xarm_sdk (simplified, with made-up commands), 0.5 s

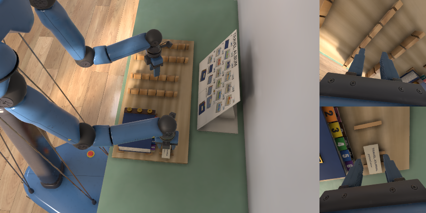R 553 -91 61, 1 14 -99, 100 -6 0, 48. L 483 296 107, 1 0 -100, 46 -89 0, 37. Base. Camera 545 -805 1399, -2 57 -82, 100 4 0
right.set_servo_cartesian([552.7, -90.7, 60.5, -180.0, -8.1, 86.8])
right.set_gripper_position(438)
left.set_servo_cartesian([482.7, 296.5, 107.2, 179.9, -0.3, 27.7])
left.set_gripper_position(332)
base.move(0.0, 0.0, 0.0)

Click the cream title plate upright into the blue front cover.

right.set_servo_cartesian([552.8, -91.3, 44.7, -180.0, -8.1, 86.8])
left.set_servo_cartesian([482.9, 296.4, 107.2, 179.9, -0.3, 27.7])
base.move(0.2, 0.0, 0.0)
